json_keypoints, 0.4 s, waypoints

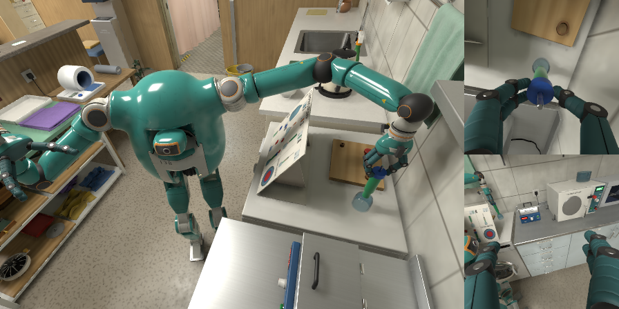R 329 -279 372, 54 76 -37, 80 -60 -6, 126, tips 0 -75 146, 12 74 147, -12 74 147. L 370 645 191, 0 0 -100, 28 96 0, 32, tips 0 24 145, 12 -24 146, -12 -25 146. Base. Camera 791 148 777, -71 6 -70, 15 99 -7
{"right": {"points": [264.9, -370.0, 416.2, 270.9, -235.4, 376.2, 387.8, -322.6, 367.4], "thumb": [0.0, -74.9, 145.6], "index": [11.5, 73.6, 146.7], "middle": [-11.5, 73.6, 146.7]}, "left": {"points": [369.6, 644.9, 311.4, 377.3, 669.9, 191.5, 362.9, 620.5, 191.4], "thumb": [0.0, 24.1, 145.1], "index": [11.5, -23.9, 145.9], "middle": [-11.5, -25.2, 146.3]}, "base": [0.0, 0.0, 0.000]}

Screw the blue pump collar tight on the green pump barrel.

{"right": {"points": [265.2, -369.1, 416.5, 271.2, -234.6, 376.4, 388.2, -321.7, 367.7]}, "left": {"points": [371.6, 643.7, 306.4, 388.6, 652.1, 186.4, 355.0, 637.4, 186.3], "thumb": [0.0, 0.7, 136.1], "index": [11.5, -6.2, 141.0], "middle": [-11.5, -5.3, 140.4]}, "base": [0.0, -0.1, 0.000]}
